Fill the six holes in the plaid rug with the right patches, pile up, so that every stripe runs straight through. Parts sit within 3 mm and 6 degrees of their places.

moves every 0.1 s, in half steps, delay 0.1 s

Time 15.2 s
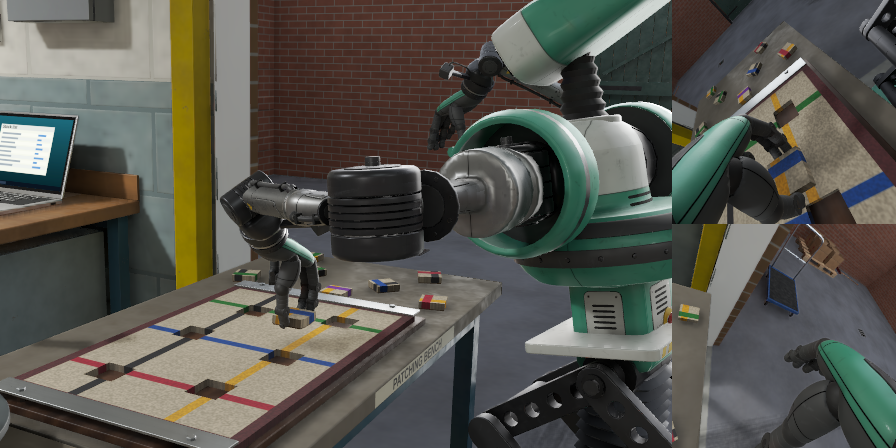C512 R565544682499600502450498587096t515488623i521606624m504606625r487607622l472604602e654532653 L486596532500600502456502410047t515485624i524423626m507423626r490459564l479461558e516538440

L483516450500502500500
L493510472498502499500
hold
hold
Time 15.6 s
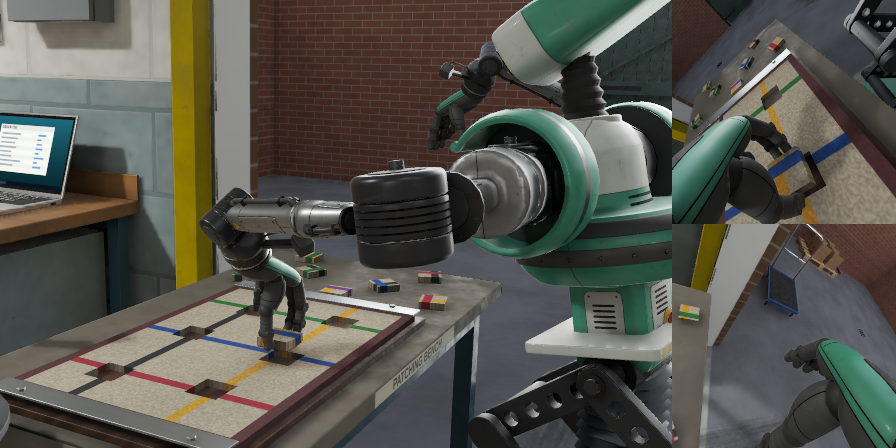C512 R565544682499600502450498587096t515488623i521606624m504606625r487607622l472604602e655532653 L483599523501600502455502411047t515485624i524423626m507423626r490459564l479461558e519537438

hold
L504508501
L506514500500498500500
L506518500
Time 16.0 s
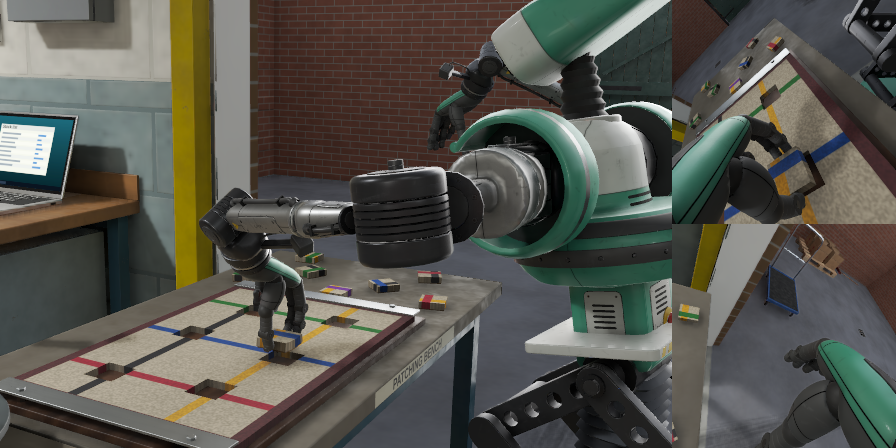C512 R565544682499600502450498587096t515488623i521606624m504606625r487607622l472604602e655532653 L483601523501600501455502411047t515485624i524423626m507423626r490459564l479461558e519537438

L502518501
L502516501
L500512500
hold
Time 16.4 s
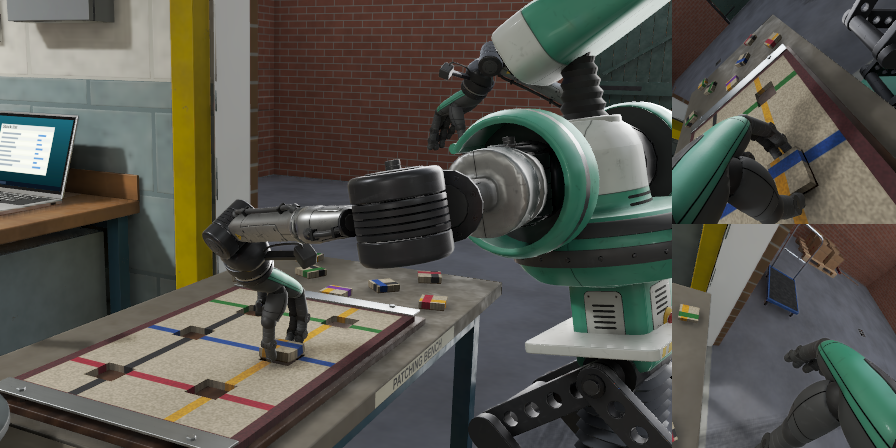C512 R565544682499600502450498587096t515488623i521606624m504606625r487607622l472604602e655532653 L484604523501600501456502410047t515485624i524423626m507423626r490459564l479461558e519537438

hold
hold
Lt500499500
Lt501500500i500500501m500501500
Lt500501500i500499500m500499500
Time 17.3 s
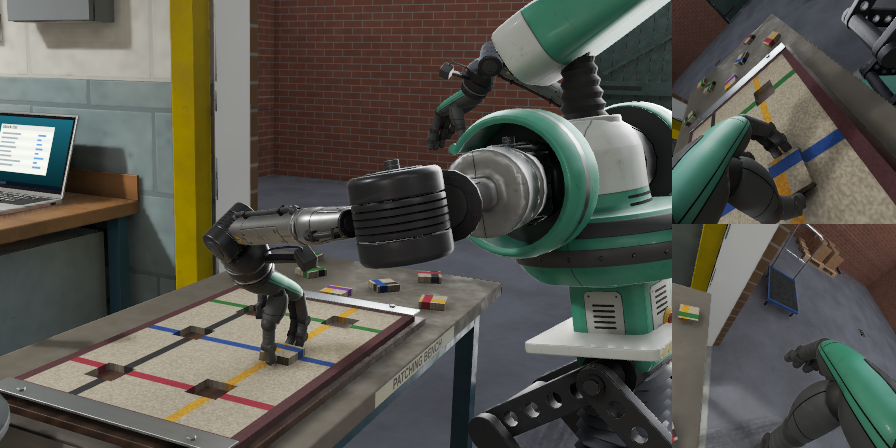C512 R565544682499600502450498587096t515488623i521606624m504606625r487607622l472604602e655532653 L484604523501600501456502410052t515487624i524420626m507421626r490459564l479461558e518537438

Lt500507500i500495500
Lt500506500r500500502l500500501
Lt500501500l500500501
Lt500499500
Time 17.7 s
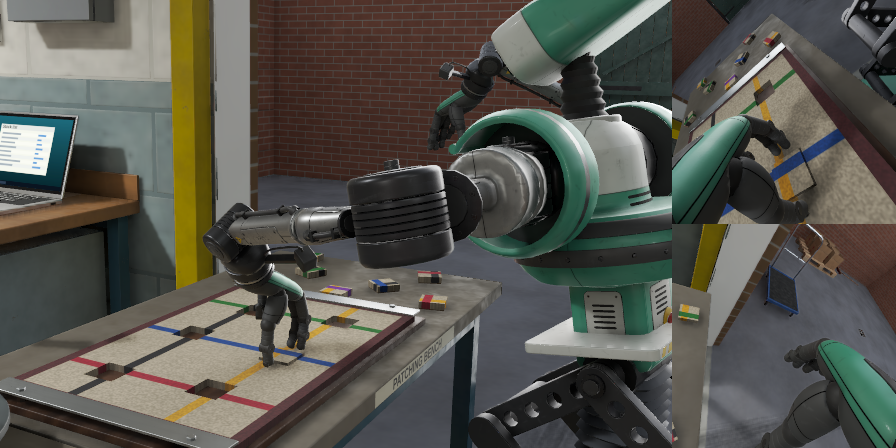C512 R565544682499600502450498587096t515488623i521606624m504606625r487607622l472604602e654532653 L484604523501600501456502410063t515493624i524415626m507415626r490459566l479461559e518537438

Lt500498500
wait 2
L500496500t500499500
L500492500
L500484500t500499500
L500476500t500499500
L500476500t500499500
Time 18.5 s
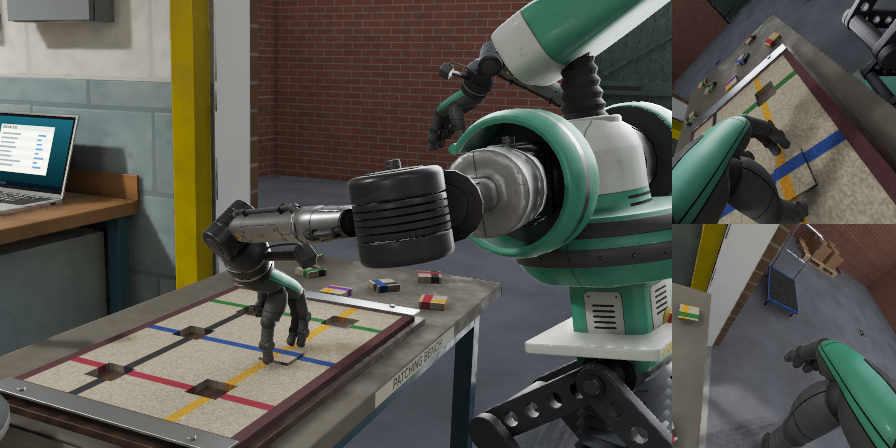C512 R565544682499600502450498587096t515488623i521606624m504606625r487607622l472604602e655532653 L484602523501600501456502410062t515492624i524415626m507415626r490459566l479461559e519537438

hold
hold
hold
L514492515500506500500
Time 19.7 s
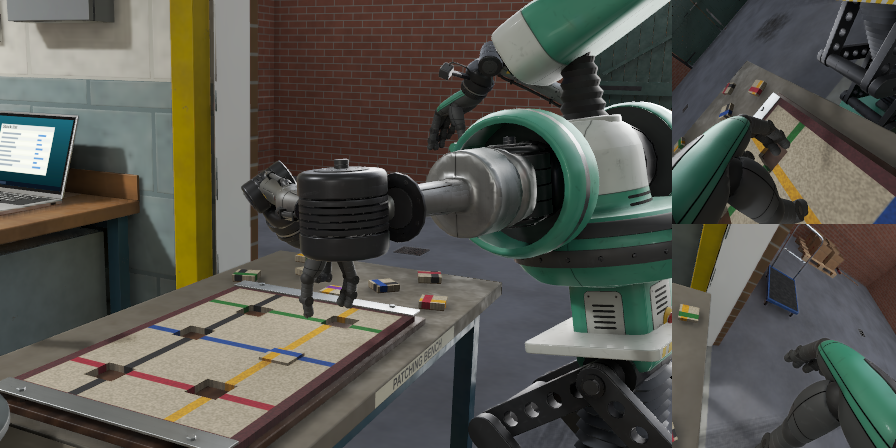C512 R565544682499600502450498587096t515488623i521606624m504606625r487607622l472604602e654532653 L503593548501600501425501434062t515492624i524415626m507415626r490459566l479461559e499540457

L564500585501540498500e440504602
L564500585502540501500e448506609
L566500586502538501500e458508617
L566498586502538501500e468506620
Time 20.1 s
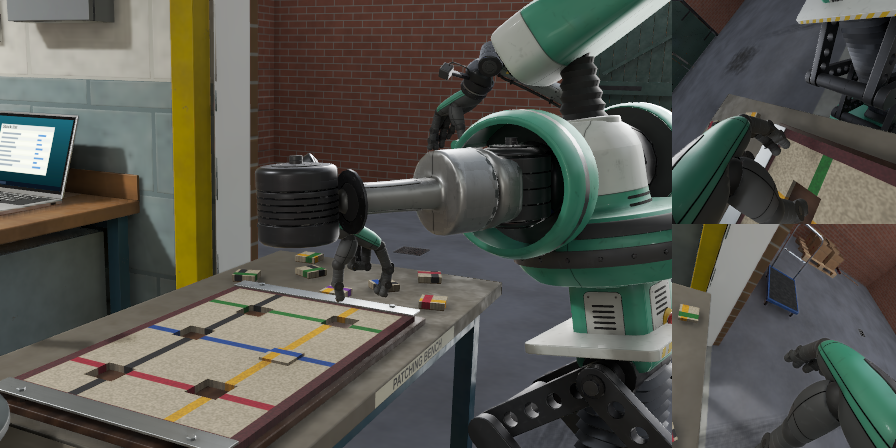C512 R565544682499600502450498587096t515488623i521606624m504606625r487607622l472604602e654532653 L517593566501600500409501459062t515492624i524415626m507415626r490459566l479461559e488541480

L566498586500538500500e478506628
L566500586500538500500e491508632
L566502586501538498500e504508632
L566506586503540499500e517508630
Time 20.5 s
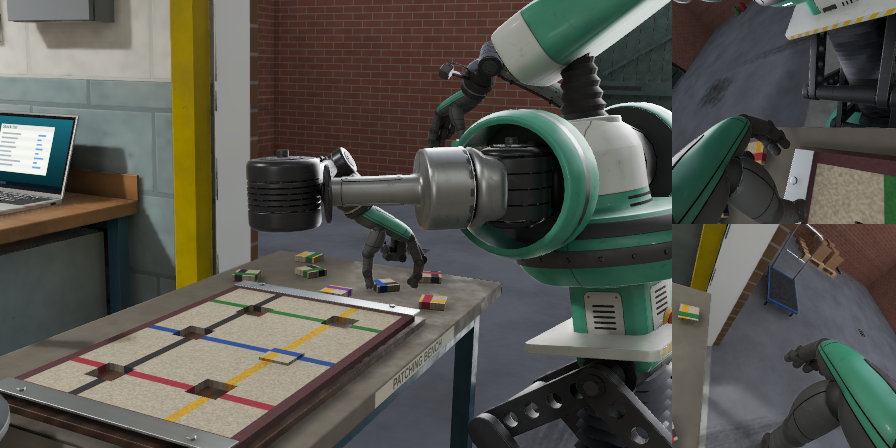C512 R565544682499600502450498587096t515488623i521606624m504606625r487607622l472604602e654532653 L530593584502600499401501485062t515492624i524415626m507415626r490459566l479461559e486542508

L565516583502538501500e529512628
L562526580502536501500e538516618
L556532572502532501500e544518606
L545530555502526501500e542516582
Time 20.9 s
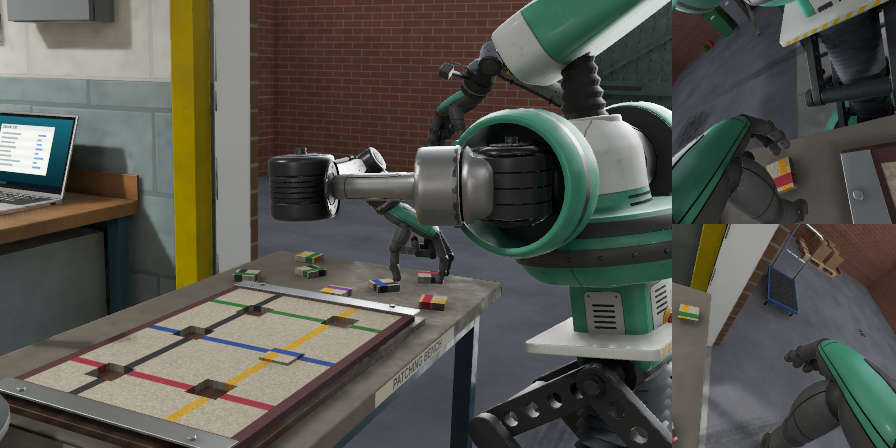C512 R565544682499600502450498587096t515488623i521606624m504606625r487607622l472604602e654532653 L543598601502600499401502512062t515492624i524415626m507415626r490459566l479461559e494545533

L533524541502518501500e536512556
L516512520500510500500
hold
L501500498
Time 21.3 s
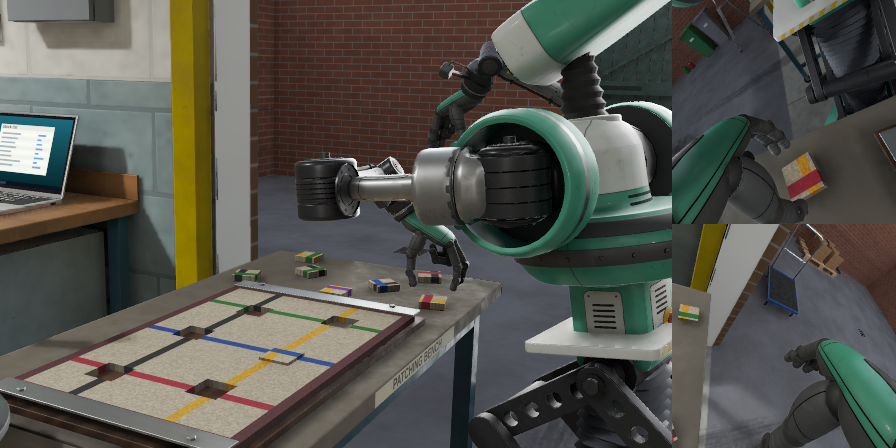C512 R565544682499600502450498587096t515488623i521606624m504606625r487607622l472604602e655532653 L549602608502600499403502524062t515492624i524415626m507415626r490459566l479461559e499547541

hold
L500502500
L500510500
L501520498
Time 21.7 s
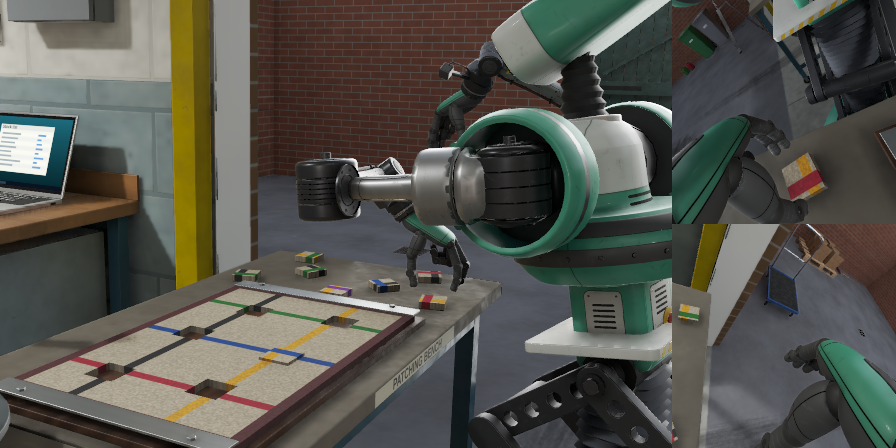C512 R565544682499600502450498587096t515488623i521606624m504606625r487607622l472604602e655532653 L549602608502600499403502524062t515492624i524415626m507415626r490459566l479461559e499547541

L501526496
L501528496502498501500
L501524498
L501520498
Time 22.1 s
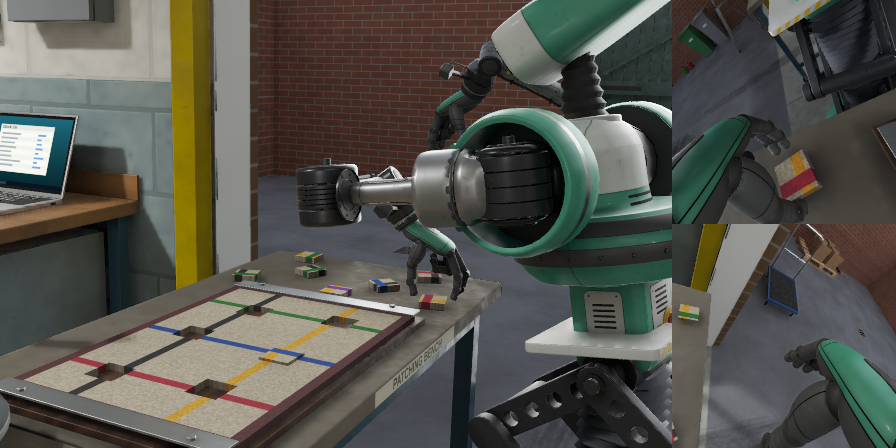C512 R565544682499600502450498587096t515488623i521606624m504606625r487607622l472604602e655532653 L549608608501600500403501523062t515492624i524415626m507415626r490459566l479461559e500550540

L500514500
L500512500
hold
hold
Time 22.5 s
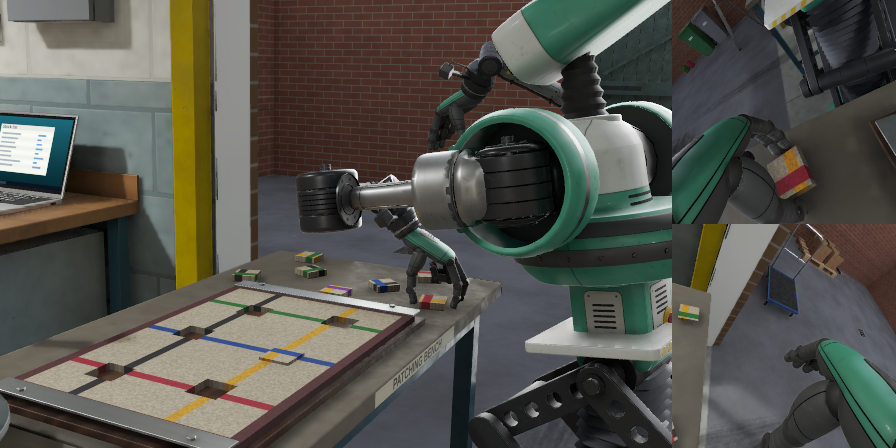C512 R565544682499600502450498587096t515488623i521606624m504606625r487607622l472604602e655532653 L549610608501600500403501523062t515492624i524415626m507415626r490459566l479461559e500551540

Lt500497500i500502500m500503500
L500500500t500495500i500504500m500505500
Li500504500
Lt500495500i500505500m500505500
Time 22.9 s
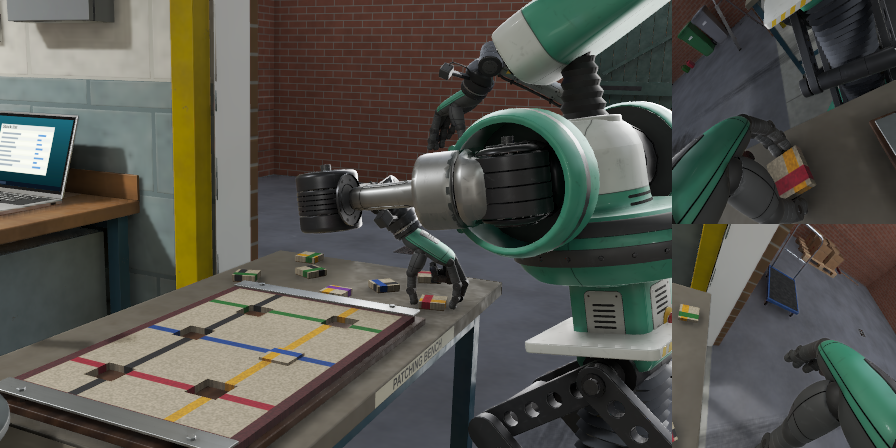C512 R565544682499600502450498587096t515488623i521606624m504606625r487607622l472604602e655532653 L549610608501600500403501523056t515489624i524418626m507419626r490459566l479461559e500551540

Lt500495500i500505500
Lt500495500
Lt500499500i500501500m500501500
Lt500499500i500501500m500502500r500500499l500500499
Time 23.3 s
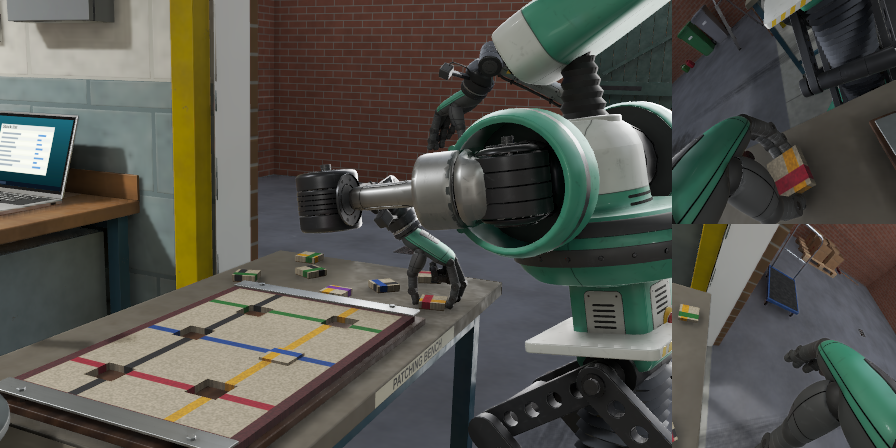C512 R565544682499600502450498587096t515488623i521606624m504606625r487607622l472604602e655532653 L549610608501600500403501523048t515486624i524423626m507423626r490459565l478461559e500551540

hold
Lt500498500r500500498
L500496500i500501500m500502500
L500490500
L500482500
L501474498l501500499e496484501
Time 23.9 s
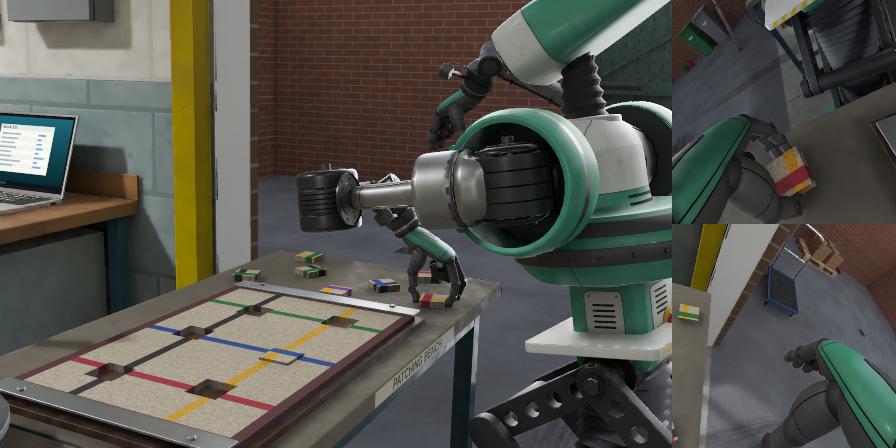C512 R565544682499600502450498587096t515488623i521606624m504606625r487607622l472604602e655532653 L549609608501600500403501523047t515486624i524424626m507424626r490459564l478461559e500551540

L501466498e496480501
L500466500e496482501
L500476500e498488499
hold
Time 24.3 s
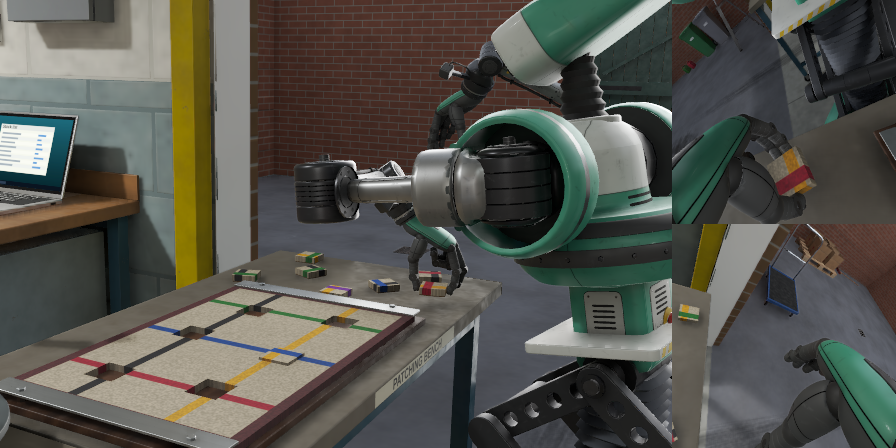C512 R565544682499600502450498587096t515488623i521606624m504606625r487607622l472604602e654532653 L549603608501600500403501523047t515486624i524424626m507424626r490459564l479461558e499547540

hold
hold
hold
hold
L490490486500496500500
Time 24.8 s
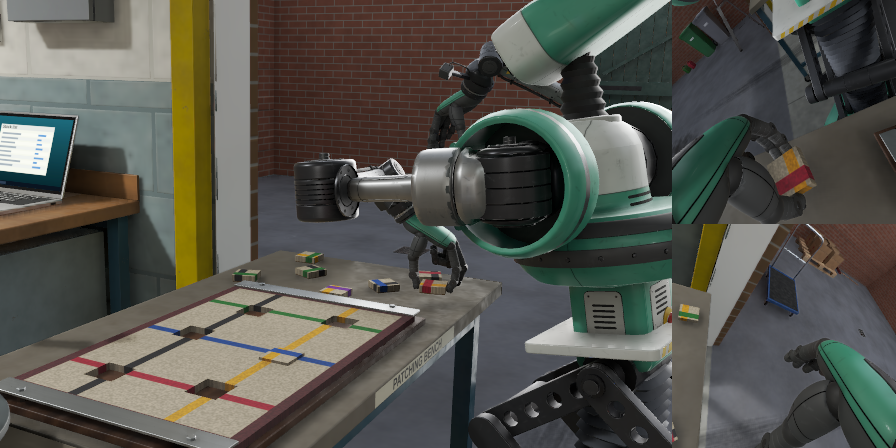C512 R565544682499600502450498587096t515488623i521606624m504606625r487607622l472604602e654532653 L549602608501600500403501523047t515486624i524424626m507424626r490459564l479461558e499547540

L477478469500490500500
L462468449500484500500
L452464435500480500500e457480414
L443468424500474500500e459478397
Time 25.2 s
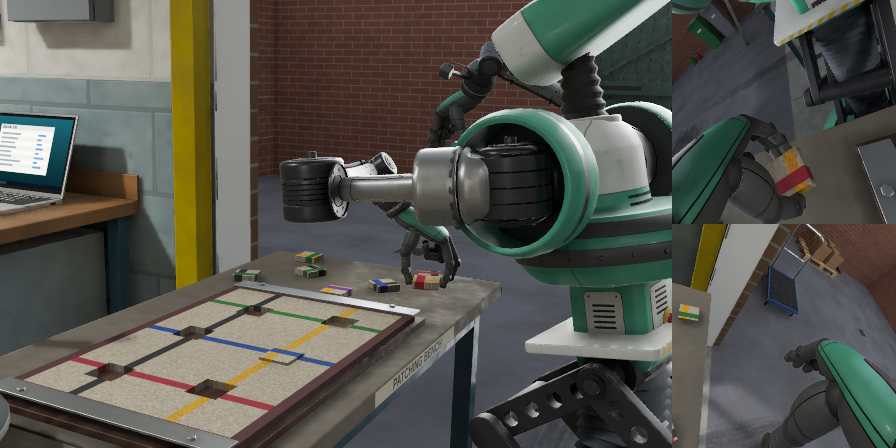C512 R565544682499600502450498587096t515488623i521606624m504606625r487607622l472604602e655532653 L542597598501600500401501513047t515486624i524424626m507424626r490459564l479461558e492545527

L437474418498472499500e466484383
L435484412498472499500e476492378
L433494410498470499500e486494373
L433500410498470499500e498496375
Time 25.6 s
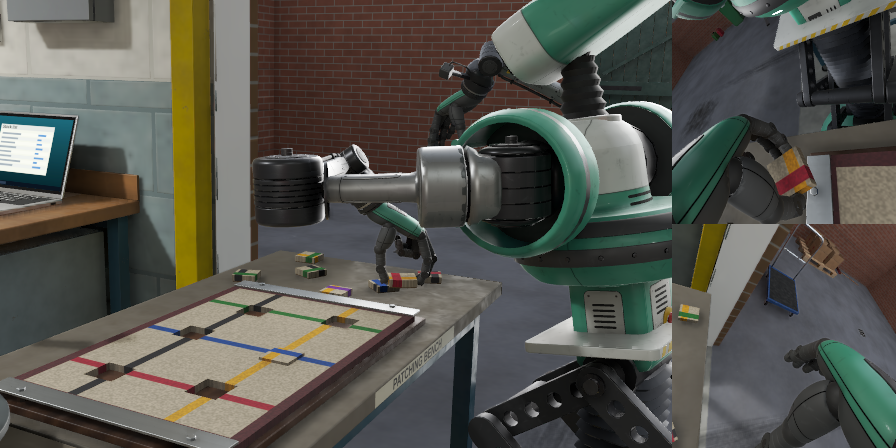C512 R565544682499600502450498587096t515488623i521606624m504606625r487607622l472604602e655532653 L529593580501600500400502491047t515486624i524424626m507424626r490459564l479461558e486542502

L433500412500470500500e511494375
L433500412500472500500e522492379
L433500410498472499500
L433500410498472499500
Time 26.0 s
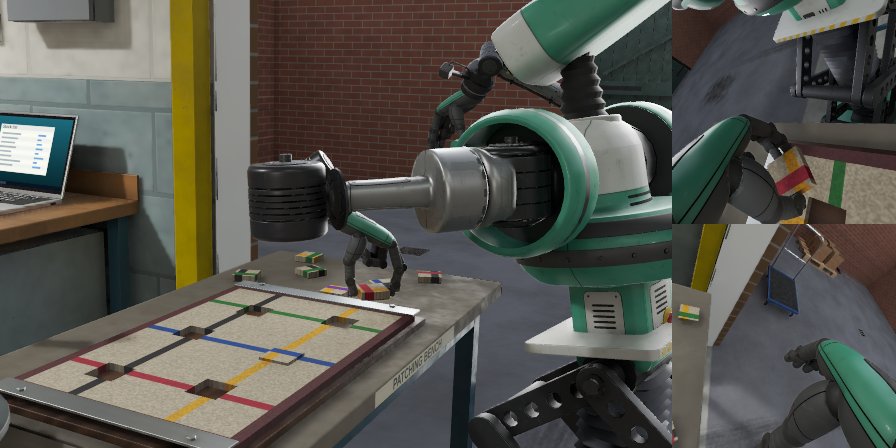C512 R565544682499600502450498587096t515488623i521606624m504606625r487607622l472604602e655532653 L515593562502600501404502471047t515486624i524424626m507424626r490459564l479461558e490541476

L433500412498470499500
L433500412498470499500
L433500410500470500500
L433500410499472502500
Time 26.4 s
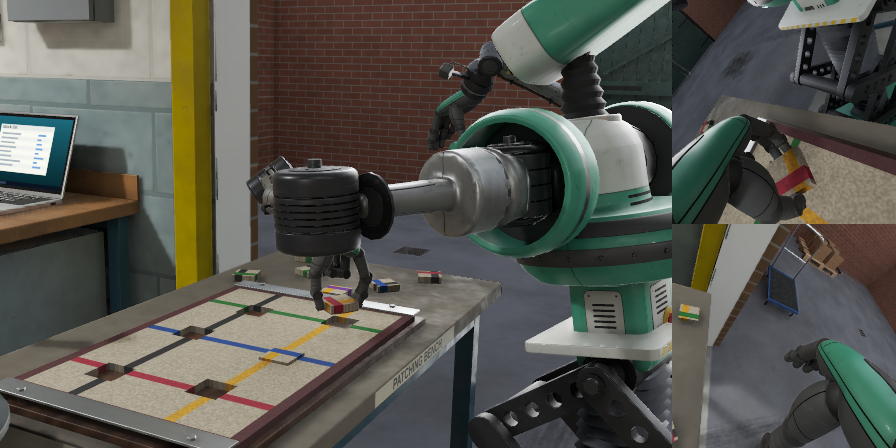C512 R565544682499600502450498587096t515488623i521606624m504606625r487607622l472604602e655532653 L501593543502600502413502450047t515486624i524424626m507424626r490459564l479461558e501539455

L433500410497472501500
L433500412498470499500
L433500412498470499500
L435498412500472500500e545498460
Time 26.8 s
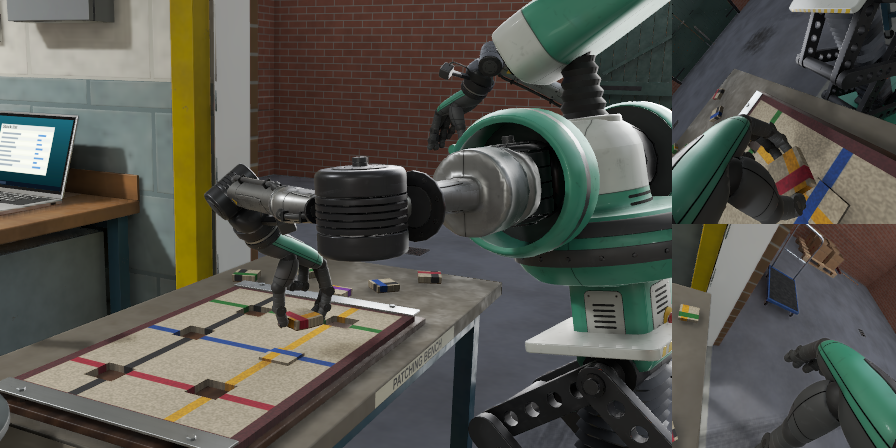C512 R565544682499600502450498587096t515488623i521606624m504606625r487607622l472604602e655532653 L487593525502600501426502433047t515486624i524424626m507424626r490459564l479461558e512537443

L435500412500472500500e540502469
L435506412500470500500
L435512412497470501500
L439520418497474501500
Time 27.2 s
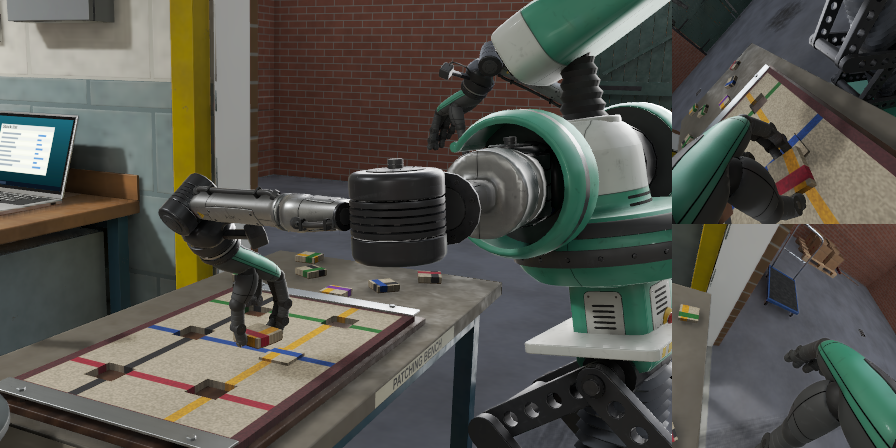C512 R565544682499600502450498587096t515488623i521606624m504606625r487607622l472604602e654532653 L473594506501600502442502419047t515486624i524424626m507424626r490459564l479461558e519537438

L445524426500476500500
L456524443500480500500
L468518457497486501500
L484510478497494501500
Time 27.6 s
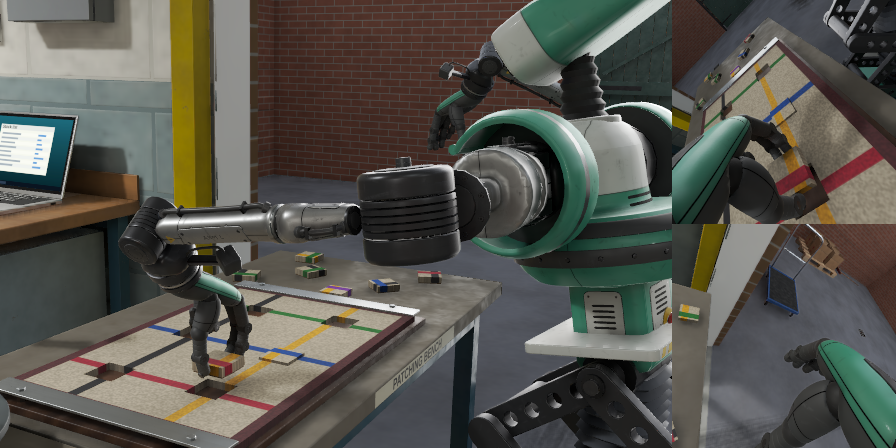C512 R565544682499600502450498587096t515488623i521606624m504606625r487607622l472604602e654532653 L463599493501600502454502411047t515486624i524424626m507424626r490459564l479461558e520536437

hold
hold
hold
hold
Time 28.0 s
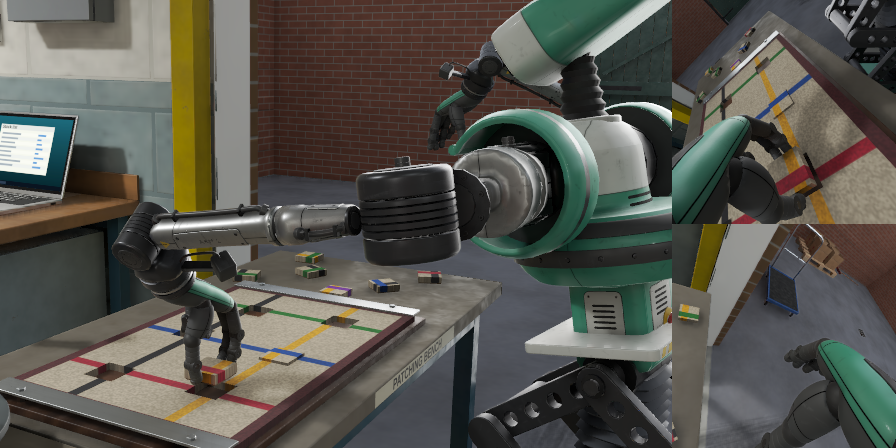C512 R565544682499600502450498587096t515488623i521606624m504606625r487607622l472604602e654532653 L463600492501600501455501411047t515486624i524424626m507424626r490459564l479461558e520536437

Lm500501499
L499502502500498500500
L499510502
L501516503500498500500
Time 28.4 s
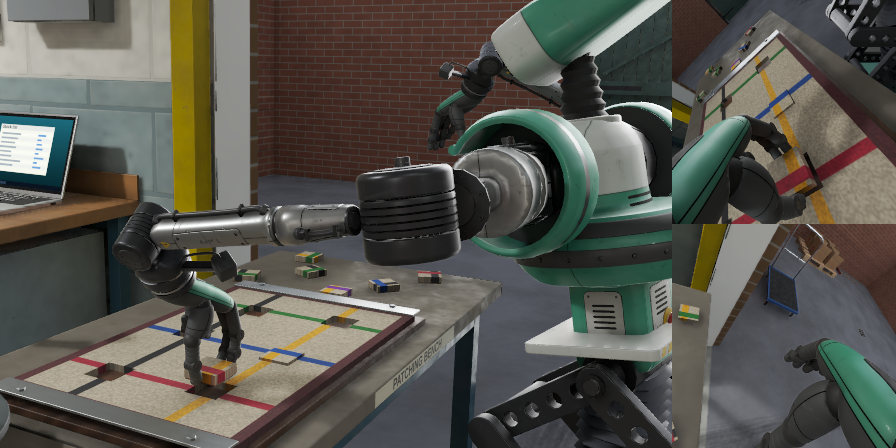C512 R565544682499600502450498587096t515488623i521606624m504606625r487607622l472604602e654532653 L463600493501600501455501411047t515486624i524424626m507424625r490459564l479461558e520536437

L499518502
L499516502
L500514500
L500510500
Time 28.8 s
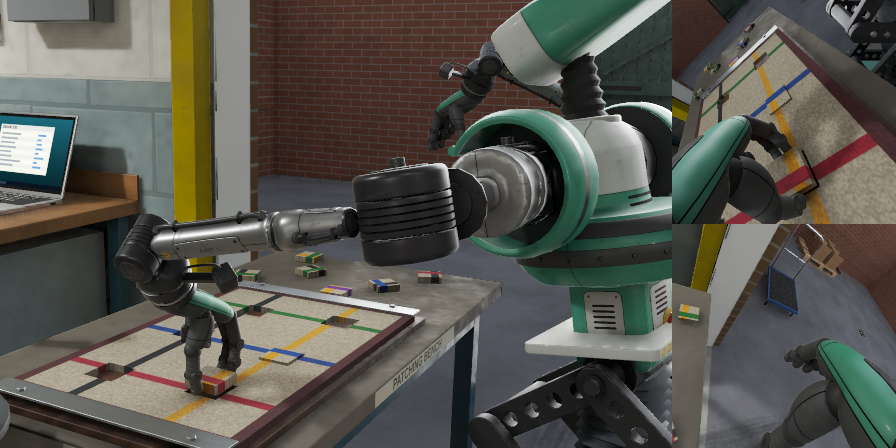C512 R565544682499600502450498587096t515488623i521606624m504606625r487607622l472604602e654532653 L463604493501600501456501410047t515486624i524424626m507424625r490459564l479461558e520537438

hold
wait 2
L503500499t500499500m500501500
Lt500501500i500499500m500499500
Lt500502500i500498500m500498500
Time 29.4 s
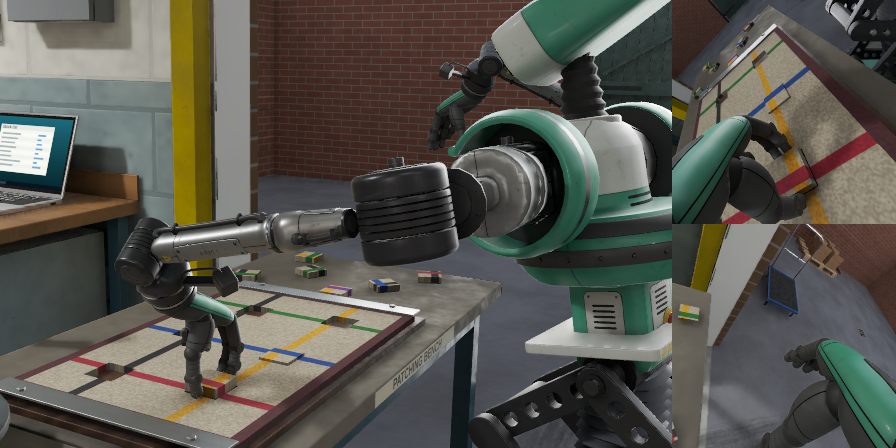C512 R565544682499600502450498587096t515488623i521606624m504606625r487607622l472604602e654532653 L463604493501600501456501410048t515486624i524424626m507424625r490459564l479461558e520537438

Lt500503500i500497500m500498500
Lt500503500i500497500m500497500
Lt500507500i500493500m500493500
Lt500507500r500500501l500500501
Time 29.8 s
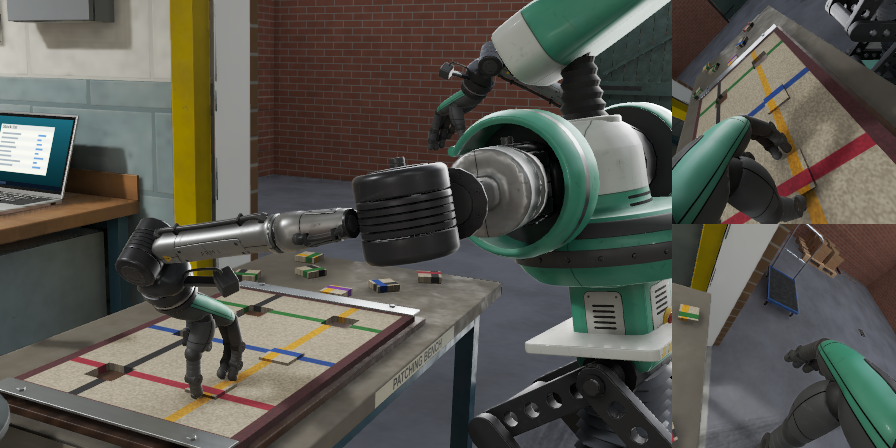C512 R565544682499600502450498587096t515488623i521606624m504606625r487607622l472604602e654532653 L463604493501600501456501410053t515489624i524420626m507421625r490459564l479461558e520537438

Lt500506500r500500502
Ll500500501
Ll500500501
Lt500499500
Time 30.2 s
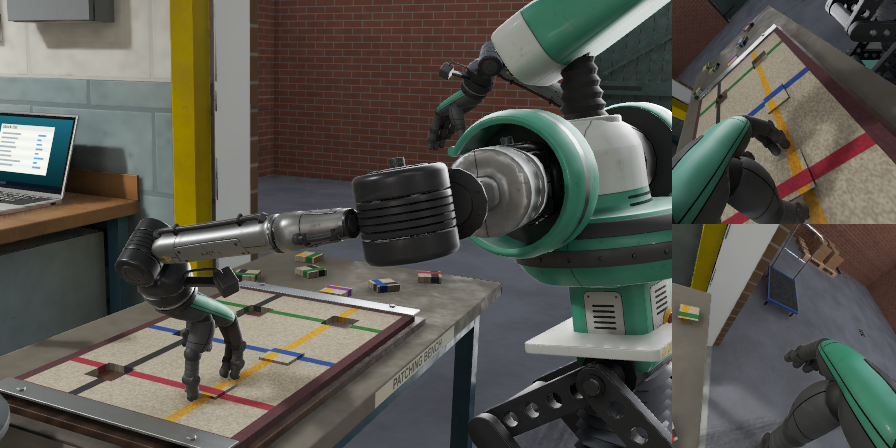C512 R565544682499600502450498587096t515488623i521606624m504606625r487607622l472604602e654532653 L463604493501600501456501410064t515494624i524415626m507416625r490459566l479461559e520537438

Lt500498500
hold
L500498500t500498500
L500494500t500498500
L500488500
L501480498t500498500
L501474498
L500482500
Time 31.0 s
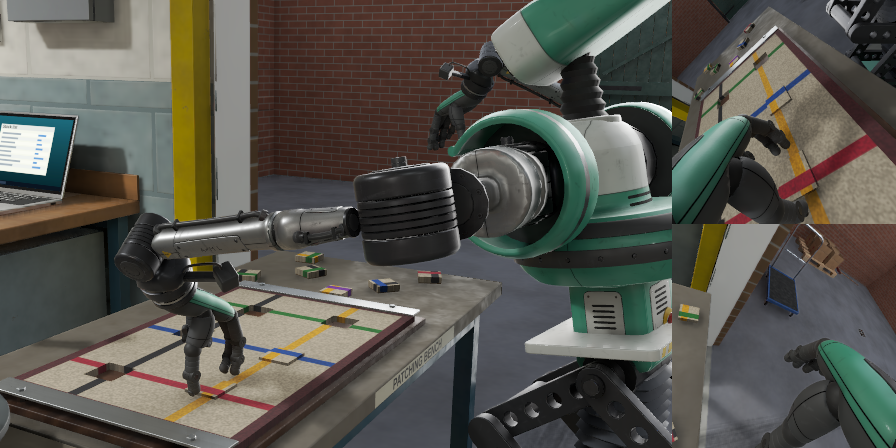C512 R565544682499600502450498587096t515488623i521606624m504606625r487607622l472604602e654532653 L463602493501600501456501410062t515492624i524415626m507416625r490459566l479461559e521536437

hold
hold
hold
L509492518500502500500
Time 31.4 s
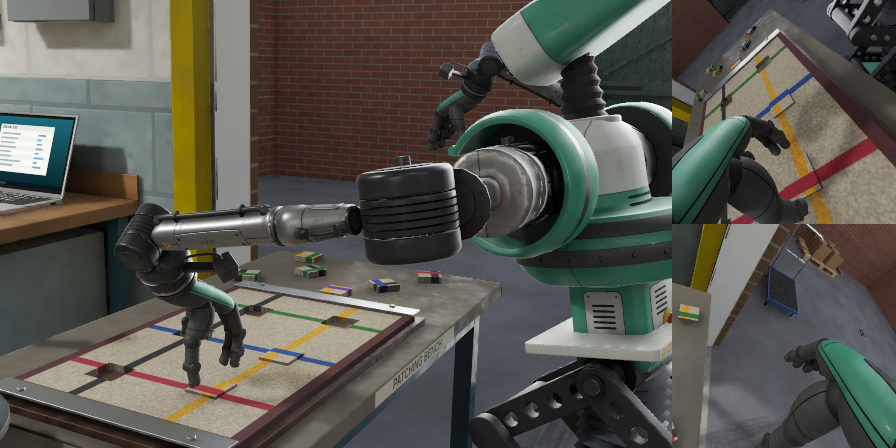C512 R565544682499600502450498587096t515488623i521606624m504606625r487607622l472604602e654532653 L463600493501600501456501410061t515492624i524415626m507416625r490459566l479461559e520536437

L517482537500504500500
L526476560500508500500
L534474575500512500500
L539474589500514500500
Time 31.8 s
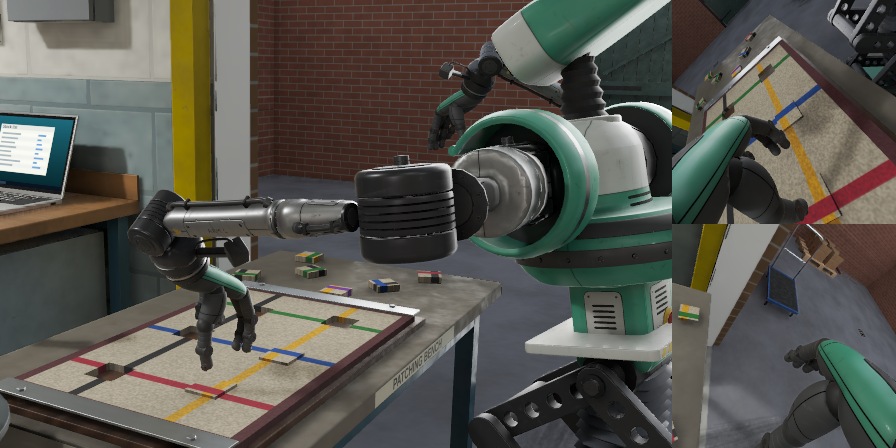C512 R565544682499600502450498587096t515488623i521606624m504606625r487607622l472604602e654532653 L468596504501600501451501413061t515492624i524415626m507416625r490459566l479461559e519536438

L543480597500514500500
L546488600502516501500
L546496600503516499500
L546500602501514498500
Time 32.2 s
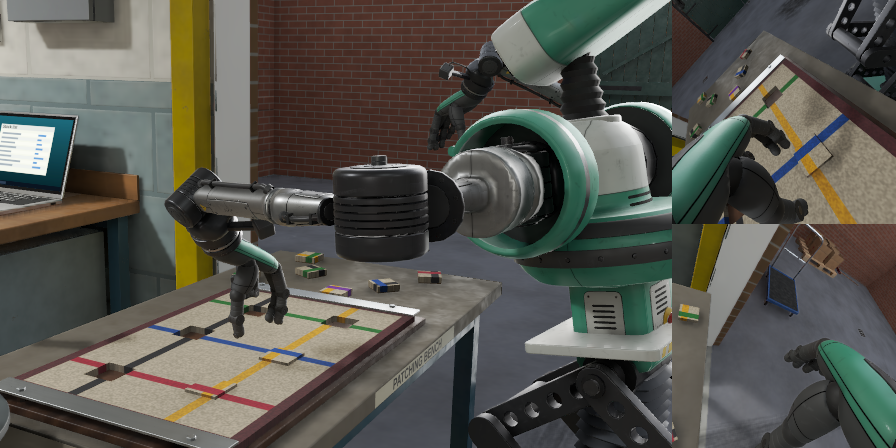C512 R565544682499600502450498587096t515488623i521606624m504606625r487607622l472604602e654532653 L477593525501600501441501419061t515492624i524415626m507416625r490459566l479461559e512537444

L546500602500514500500
L546498602502516501500
L548498603502516501500e448508560
L546500602502514501500e446502572
